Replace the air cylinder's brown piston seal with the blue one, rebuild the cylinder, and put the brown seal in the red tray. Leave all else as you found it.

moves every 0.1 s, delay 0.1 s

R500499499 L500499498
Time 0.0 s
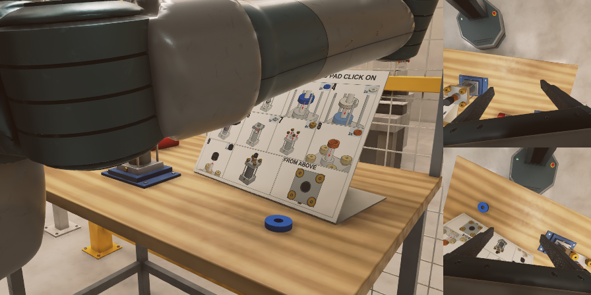C514 R491533433500600500408500539128e558489387 L381517494500600500408500539128e314486458

R500498499 L500497498
R500494499e500496501 L500493498e502495501
R501488498e500490500 L501487499e502489501
R501480498e500483500 L501480499e503482502
R501474498e500477500 L501474498e503476502
R500468498e499472501 L501468498e503471502
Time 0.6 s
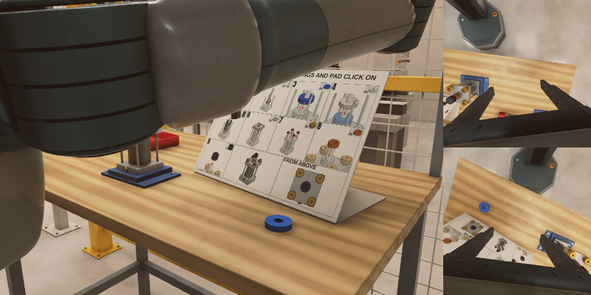C514 R491527433500600500408500539128e558484387 L381511494500600500408500539128e314482459

R500464499e499468501 L501464498e504468502
R500465499e499469501 L500465499e503468501
R500469499e500472501 L500468499e503471501
R501471498e500474501 L500470499e502473501
R501471498e500473501 L501470499e502472501
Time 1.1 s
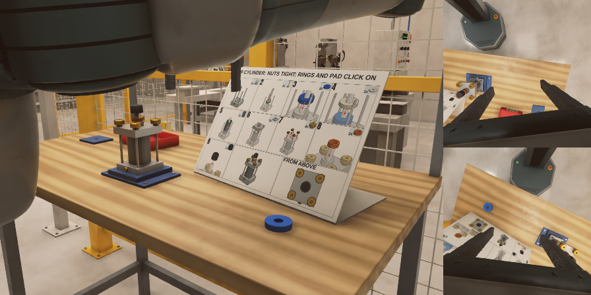C514 R491514433500600500408500539128e558472387 L381498494500600500408500539128e314470459

R501470498e500472500 L501469498e502471501
R500471499e500473501 L501470498e502472501
R500471499e500472501 L500470498e502472501
R500470499e500472501 L500470499e502471501
R500471499e500472501 L500471499e502472501
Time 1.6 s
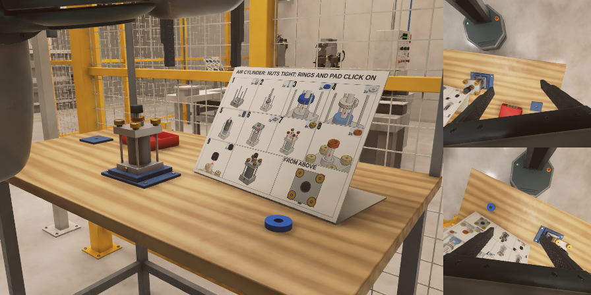C514 R491503433500600500408500539128e558461387 L381487494500600500408500539128e314458459

R500471498e500473500 L500471498e502472501
R500473498e500475500 L501472498e502474501
R501474498e500477501 L501473498e502475502
R501473498e500475501 L501472498e502474502
R501470499e500472501 L501469499e503471502
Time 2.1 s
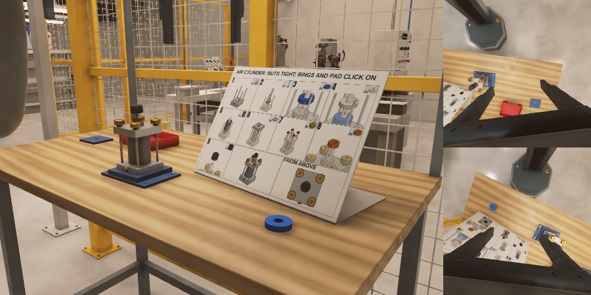C514 R491494433500600500408500539128e558450387 L381478494500600500408500539128e314448459

R500468499e500470501 L500468498e502470501
R500469498e500471501 L500468498e502470501
R500472498e500473501 L500472498e501471501
R500477498e501476500 L501477498e501474501
R501484499 L501484499e501482501
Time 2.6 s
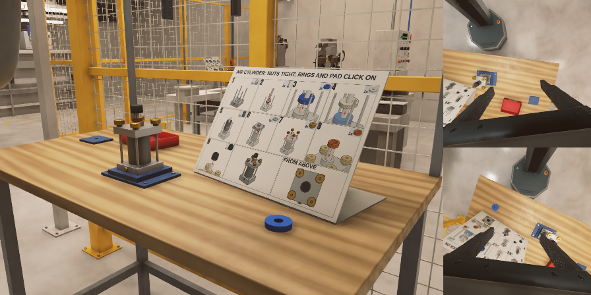C514 R491483433500600500408500539128e558439387 L381466494500600500408500539128e314436458

hold
hold
hold
hold
R500498498
hold
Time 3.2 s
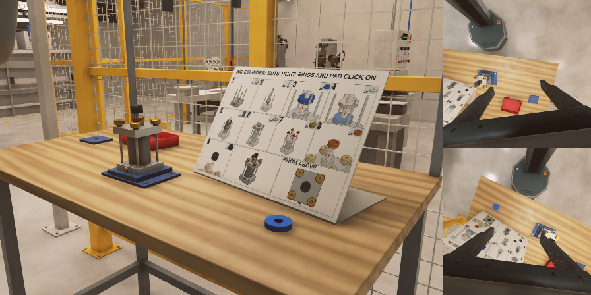C514 R491481433500600500408500539128e558436387 L381465494500600500408500539128e314434458

hold
B500501500
B502505498
B504513496
L499499499 B506522493
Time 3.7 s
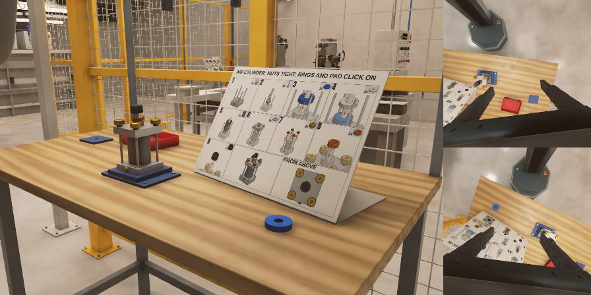C514 R490480433500600500408500540128e557436388 L381464495500600500408500540128e313434461

B509530491
B511538488
B514546486
B515552484
B518557482
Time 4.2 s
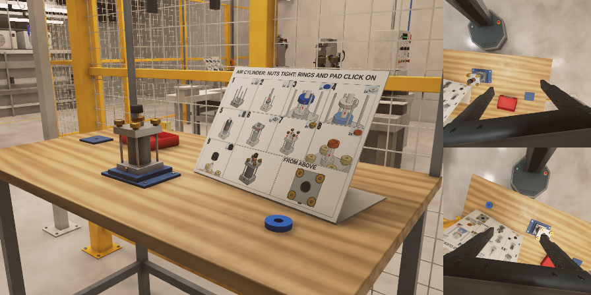C514 R478481444500600500410500544128e543436395 L372464511500600500410500544128e302434478

B519562480
B520566479
B521569479
B522571478
B522571477
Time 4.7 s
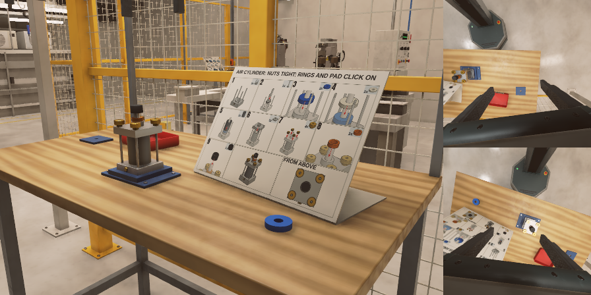C514 R460480462500600500413500550128e521436409 L359464537500600500414500550128e287434510

B521571477
B521569479
B521567479
B520563480
B518560481
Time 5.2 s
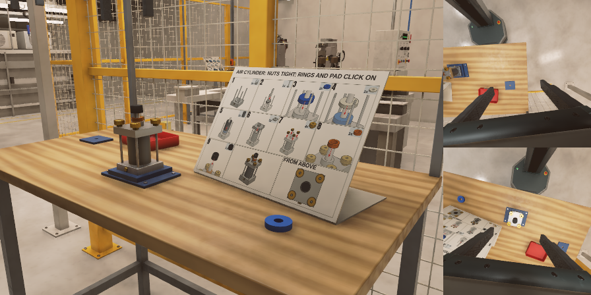C514 R441480485500600500418500557128e500436424 L347464567500600500418500557128e274434543

B516554483
B514548485
B512540488
B510533490
B507525492
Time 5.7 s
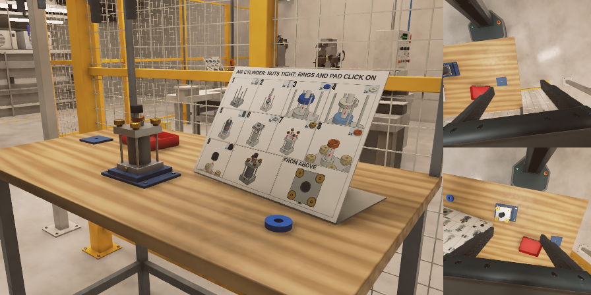C514 R432480497500600500421500561128e486436435 L341464584500600500421500561128e267434566

B505516494
B502508498
hold
hold
hold
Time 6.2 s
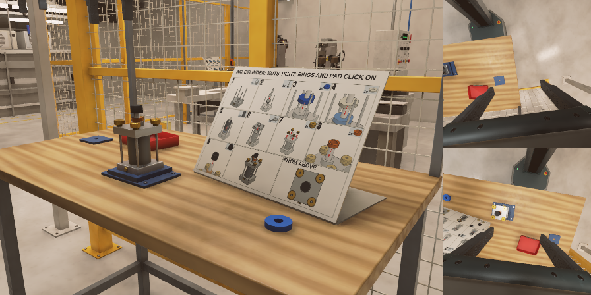C514 R430480499500600500421500561128e484436437 L340464587500600500421500562128e266434570

hold
hold
R503508495e504499491
R508518489500500500460e507501484
R515533481500500500460e512509474
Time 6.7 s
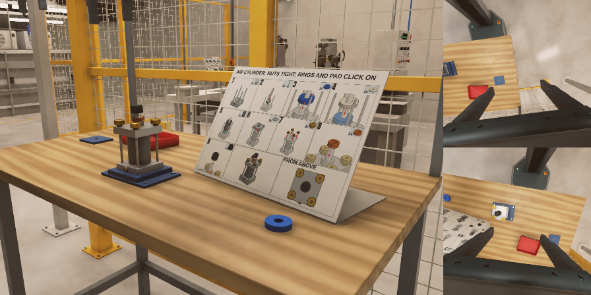C514 R431482499500600500421500561119e484436436 L340465587500600500421500561128e265434570

R520544475500500500460
R523553471500500500481
R524556471
R524557470
R524557470
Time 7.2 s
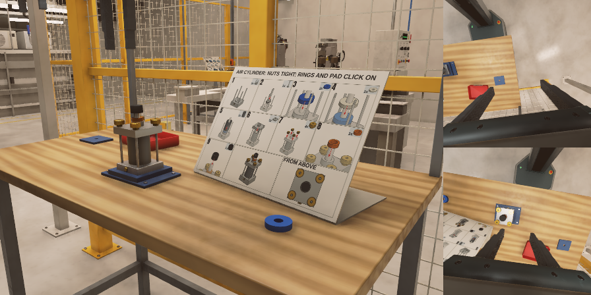C514 R439502489500600500421500561070e490447423 L340464587500600500421500562128e265434570

R523557470500501500500e510533459 Le503501501
R523556471
R520548475
R516538479
R509523487
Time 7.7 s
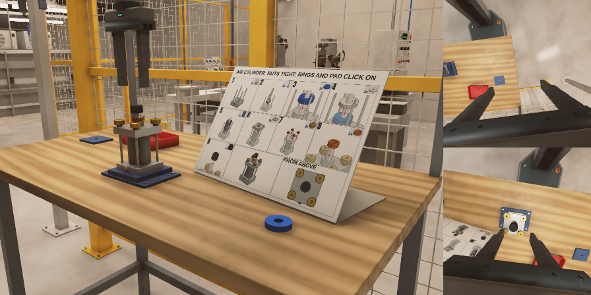C514 R448522479500600500422500562070e493458408 L340464587500600500421500562128e265434570

R504511493
R501503497
hold
hold
hold
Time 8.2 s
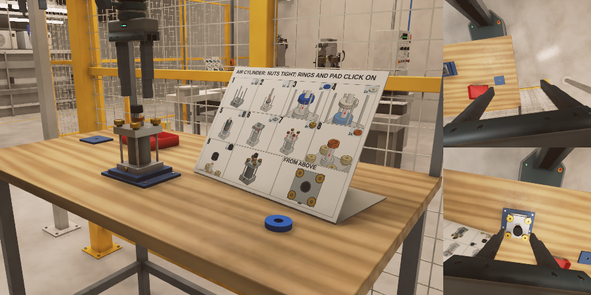C514 R449525478500600500422500562070e493460405 L340464587500600500421500562128e265434570

hold
hold
hold
R499498498
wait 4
R499510499500500500476
R498520499
R498526499
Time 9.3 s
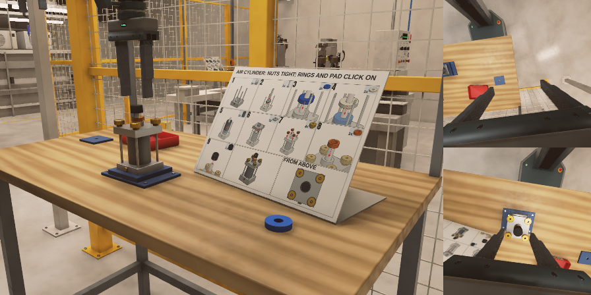C514 R449526477500600500422500562052e493461405 L340464587500600500421500562128e265434570

R499523499
R499516499
hold
hold
hold
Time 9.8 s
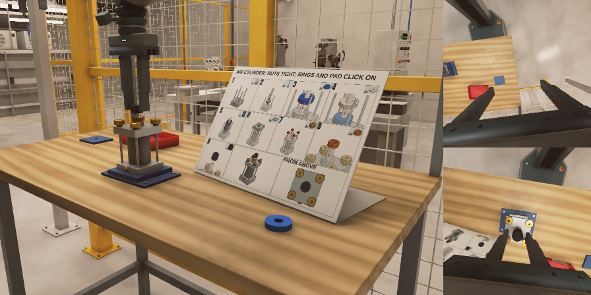C514 R448534477500600500422500562046e493464405 L340464587500600500421500562128e265434570

hold
R500499499500500500460
R500499499500500500460
R500499499500500500469
hold
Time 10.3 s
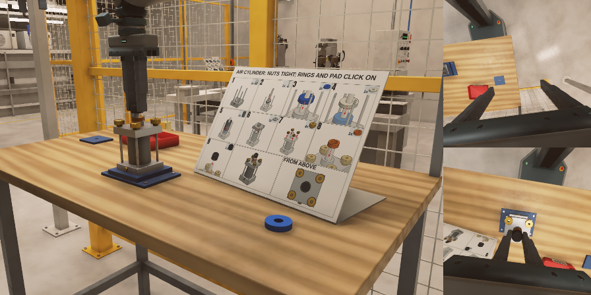C514 R448534478500600500422500562029e493465405 L340464587500600500421500562128e265434570

R500496499
R500491498
R500483499
R500477499
R500475499
R499477499
R499481498
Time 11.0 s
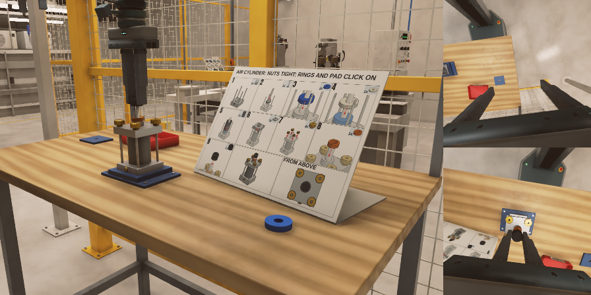C514 R448528478500600500422500562029e493461405 L340464587500600500421500562128e265434570

R499484499
R500487499
hold
R500497499
R499500499
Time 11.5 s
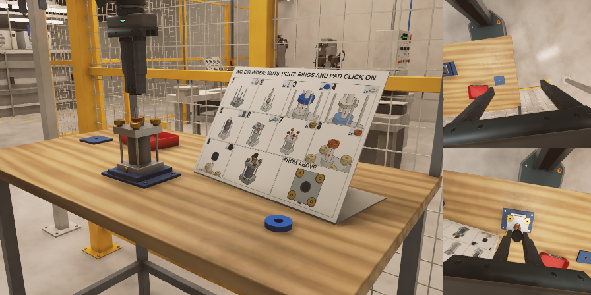C514 R448523477500600500422500562029e493459406 L340464587500600500421500562128e265434570

hold
hold
hold
hold
R505503488e502497486
R512508476e502500472
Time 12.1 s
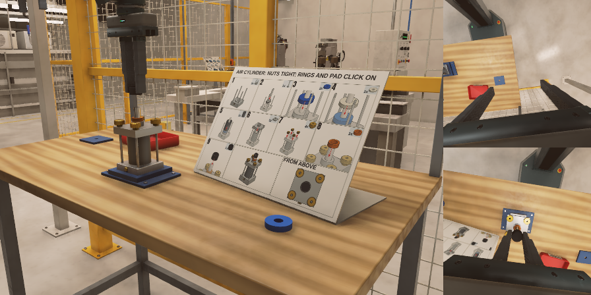C514 R448523478500600500422500562029e493459405 L340464587500600500421500562128e265434570

R521516459
R527523448
R530530441
R531534439
R530537439
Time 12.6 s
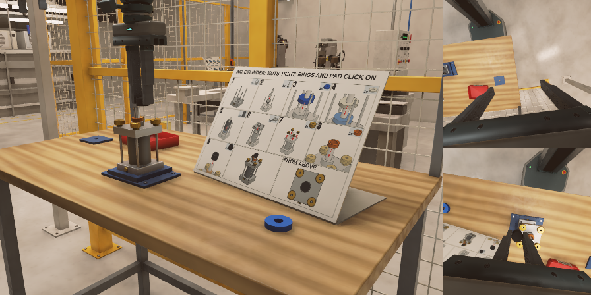C514 R457531461500600500422500562029e493462381 L340464587500600500421500562128e265434570

R530539440
R530541441
R529542442 L499499499
R529544443
R528546445
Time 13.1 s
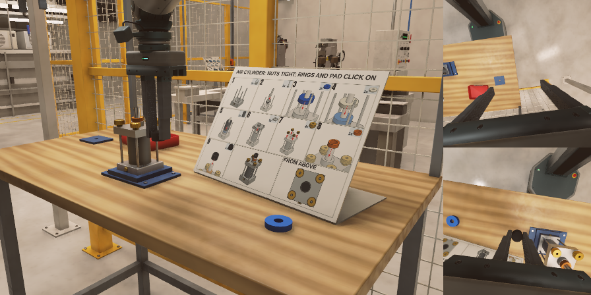C514 R469547439499600500422500562029e486463355 L340464587500600500421500562128e266434570

R527549446
R525550450
R520549459
R515546469
R508537482
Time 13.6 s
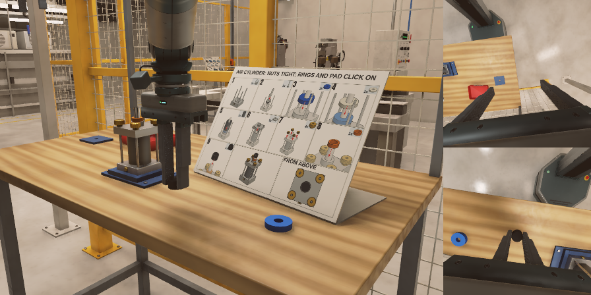C514 R479566420499600500422500562029e481463343 L340464587500600500421500562128e266434570

R504527490
hold
hold
hold
hold
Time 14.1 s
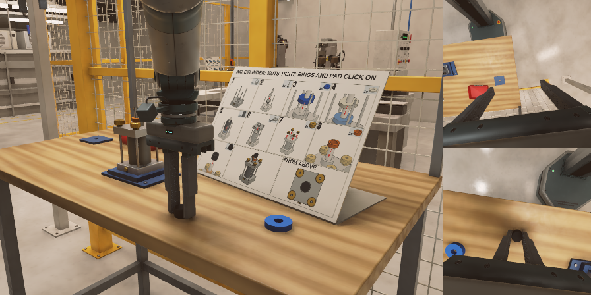C514 R481574417500600500422500562029e481464343 L340464587500600500421500562128e266434570

hold
R498501499500500500517
hold
hold
R499500500
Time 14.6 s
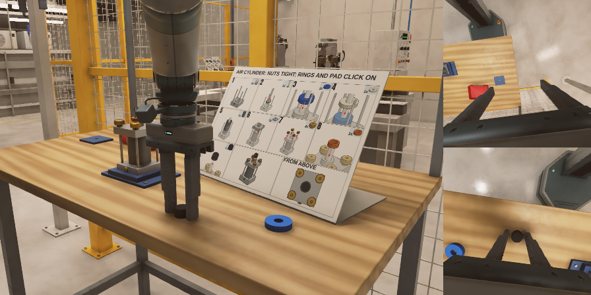C514 R481575417500600500422500562046e481465343 L340464587500600500421500562128e266434570

R499497500
R499488500
R498475502501500500492
R494460511
R489450521
R482446533e509495515
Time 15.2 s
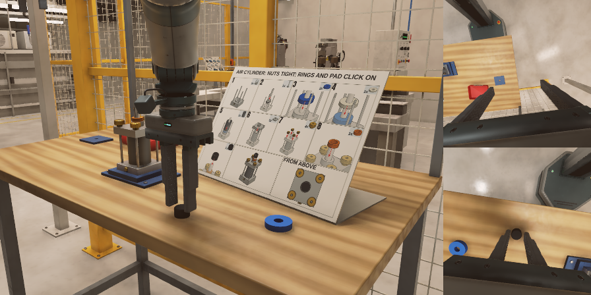C514 R480565419500600501422500562038e480462341 L340464587500600500421500562128e266434570

R478446540e514498528
R475449545
R474451547
R473454549
R471457551499499500500
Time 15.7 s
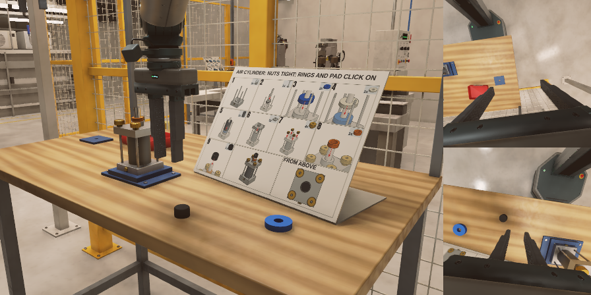C514 R472548434500600501422500562038e486462354 L340464587500600500421500562128e266434570

R470459553
R470461555e519498570
R469465556e516496573
R469468557e513493574
R467476559e509496578
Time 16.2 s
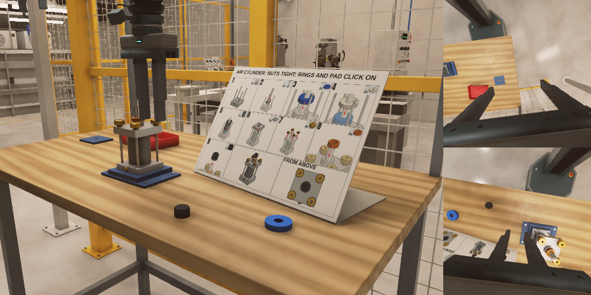C514 R460532455501600500421501562038e493461380 L340464587500600500421500562128e266434570

R467483558e504497578
R472496550
R478505539501499500500
R486508523
hold
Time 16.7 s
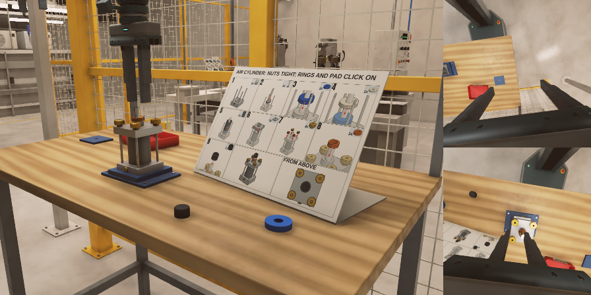C514 R450529475500600499421501561038e493462404 L340464587500600500421500562128e266434570

hold
hold
hold
hold
R500512500
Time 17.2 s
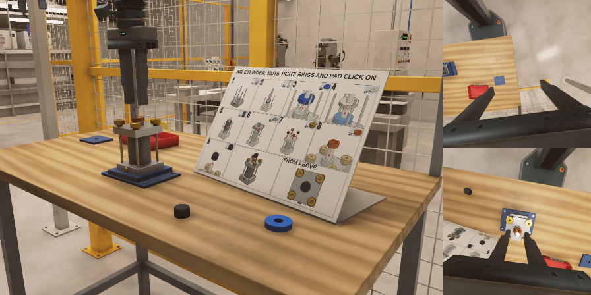C514 R448530477500600500421500561038e493462405 L340464587500600500421500562128e265434570

R499523500
R499529500
R499526500
R500517499500500500500
R500509499
